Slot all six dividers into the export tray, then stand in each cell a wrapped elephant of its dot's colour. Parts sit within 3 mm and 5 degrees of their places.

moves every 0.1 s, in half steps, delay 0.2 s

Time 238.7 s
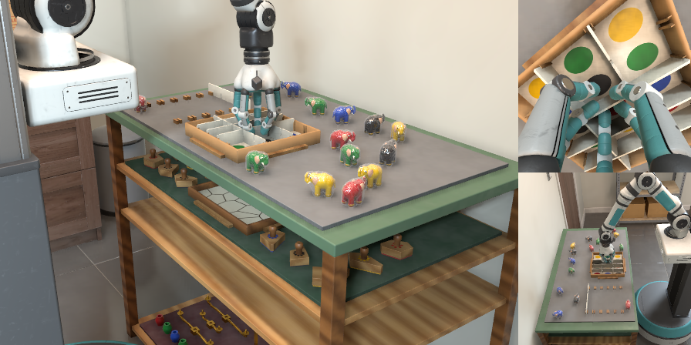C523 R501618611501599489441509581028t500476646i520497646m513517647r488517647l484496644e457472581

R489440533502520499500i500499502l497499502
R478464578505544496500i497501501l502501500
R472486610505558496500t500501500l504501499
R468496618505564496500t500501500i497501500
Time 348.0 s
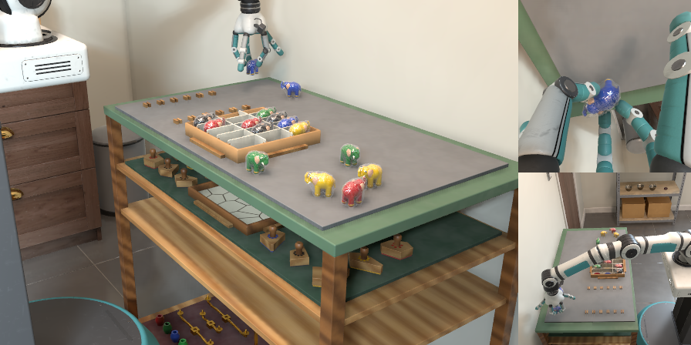C523 R497609741503600503418500558030t500477647i604467637m513519647r487519647l394465636e432522662

hold
hold
hold
hold
R496496469
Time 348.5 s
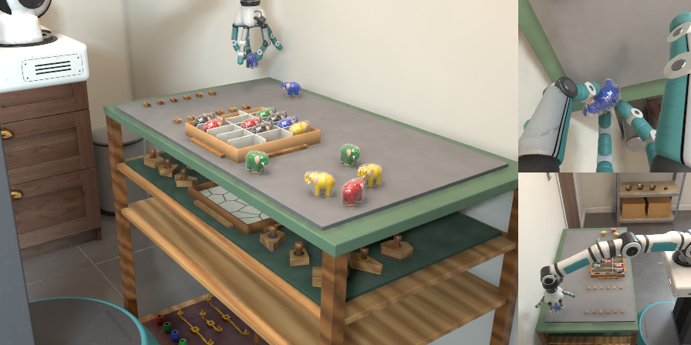C523 R497603741502600503418500558030t500477647i604467637m513519647r487519647l398467638e432519662

R494496441500502500500
R492494422500504500500
R489498409500504500500t500504498m500497499r501496499l495498496
R488496399500504500500
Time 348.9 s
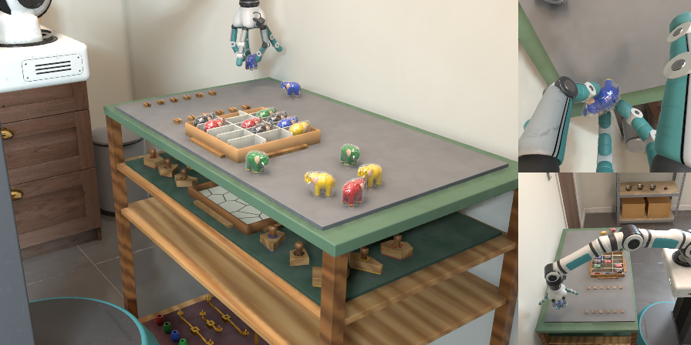C523 R497603733502600503419500558030t500477647i604467637m513519647r487519647l398467638e432510659

R488496386498506501500
R485498380498506501500
R485498377498506501500
R487498379498506501500
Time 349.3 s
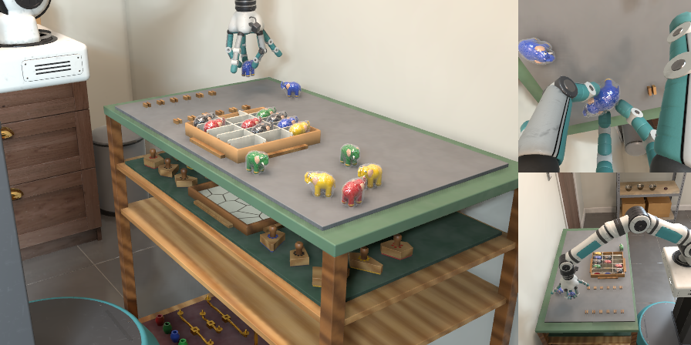C523 R495603713503600503421500561030t500477647i604467637m514518647r486519648l395466636e430491648

R487498379497506503500
R485498377497506503500
R487498376498506501500
R487498379498506501500
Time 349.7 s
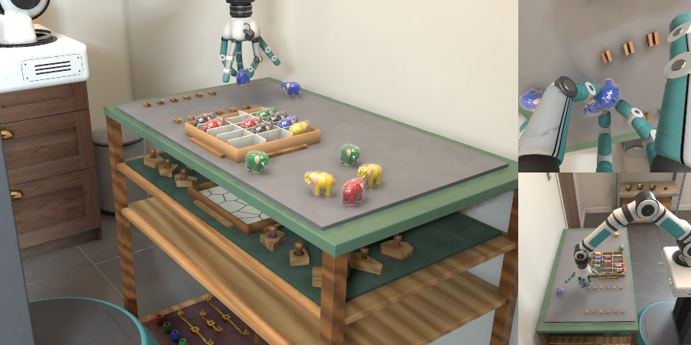C523 R491603684502600502424500565030t500477647i604467637m514518647r486518648l394465636e427478635

R487498379498506501500
R487498379498506501500
R487498379498506501500
R487498379497506500500
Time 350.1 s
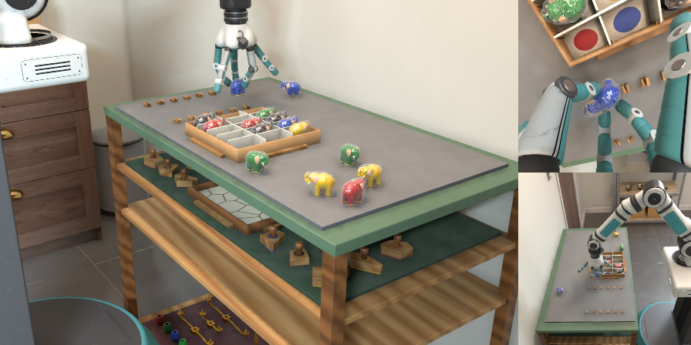C523 R488603657501600502427499569030t500477647i604467637m514518647r487518648l394465636e425469623

R487498379497506500500
R487496379498506501500
R485498380498506501500
R486498384
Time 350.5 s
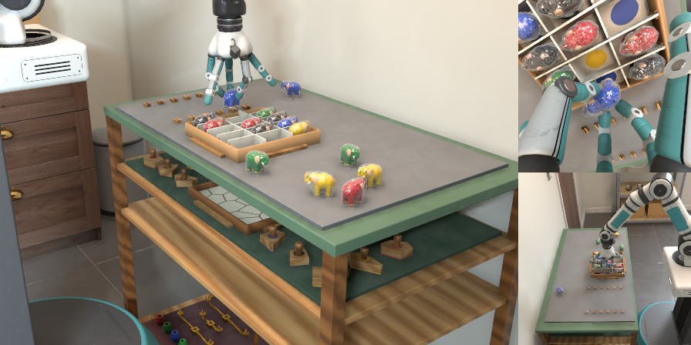C523 R485603630501600501430500572030t500477647i604467637m514518647r487518648l394465636e422464611

R488498401497504500500
R491498426497504500500
R495498461
R498500489
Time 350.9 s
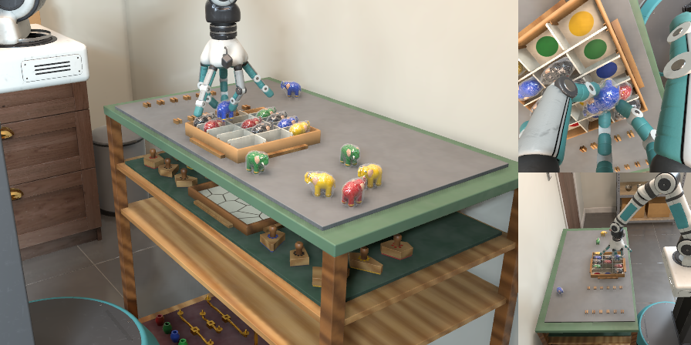C523 R483603607500600501433500574030t500477647i604467637m514518647r487518648l394465636e419461601

R499500498
hold
hold
hold
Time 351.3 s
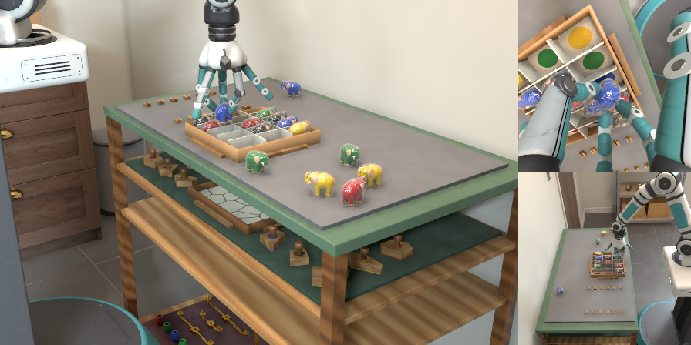C523 R482603604500600500433500574030t500477647i604467637m514518647r487518648l394465636e419461599

R498498501
Rm499499499r500496498
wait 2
R497504500
R495524504
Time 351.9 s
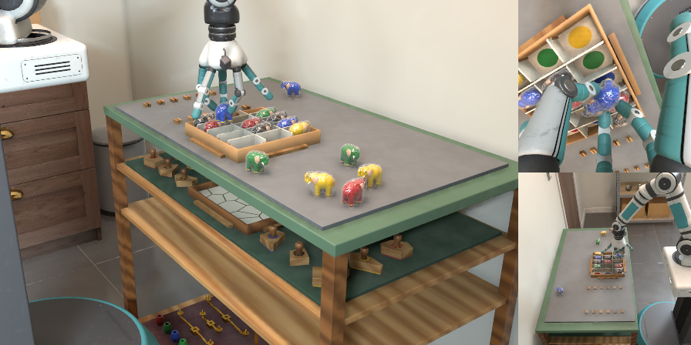C523 R482603604500600500433500574030t500477647i604467637m513519647r486518647l394465636e419461599

R494544505500502500500
R494548502
R496542501
R497526500
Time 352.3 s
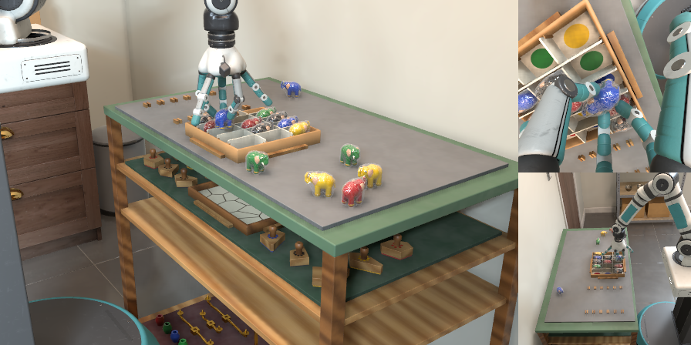C523 R482608605500600500434500575030t500477647i604467637m513519647r486518647l394465636e423463600

Rm500498499r502497498
hold
hold
Rt500503499r501498500
